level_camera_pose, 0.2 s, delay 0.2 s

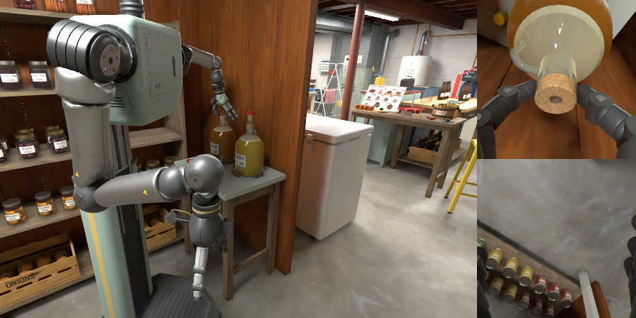R -65 441 475, 0 100 0, 18 0 98, 126, tips 0 -75 145, 23 74 147, 0 74 147, -23 74 147. L -92 310 1564, 12 98 16, -86 2 50, 32, tips 0 25 144, 23 -89 140, 0 -25 147, -23 -89 140. Base. Camera 586, 0 35 94, 100 -1 0
R484610369500600500518500598126t500500500i500500500m500500500r500500500 L477578641512598516414502550032t500500500i500500500m500500500r500500500 B500500500

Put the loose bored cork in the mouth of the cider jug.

L477573641510599513414502550036t500502500m500498499
